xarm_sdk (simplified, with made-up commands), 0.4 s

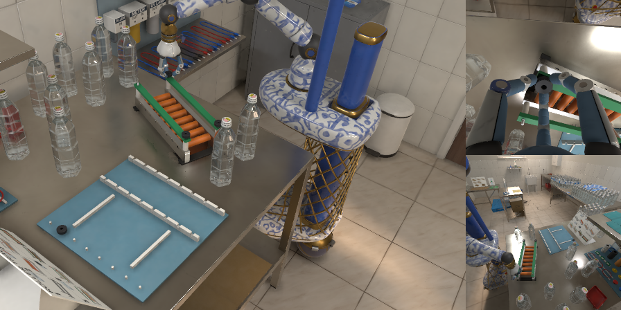R 477 404 134, 0 0 -100, -90 43 0, 27, tips 0 -21 146, 19 9 147, -19 12 147. Base. Camera -660 1675 1200, 40 -64 -66, -80 -59 9
arm.set_servo_cartesian([476.8, 403.5, 133.7, 179.9, 0.3, -115.5])
arm.set_gripper_position(159)
arm.move_thumb(0.0, -20.7, 146.3)
arm.move_index(19.2, 9.4, 146.7)
arm.move_middle(-18.6, 11.6, 147.0)
base.move(0.0, 0.0, 0.0)

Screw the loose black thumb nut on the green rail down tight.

arm.set_servo_cartesian([477.0, 404.5, 134.1, 179.9, 0.2, -159.5])
arm.set_gripper_position(44)
arm.move_thumb(0.0, -2.5, 136.6)
arm.move_index(-6.9, -3.1, 130.3)
arm.move_middle(6.8, -3.9, 129.8)
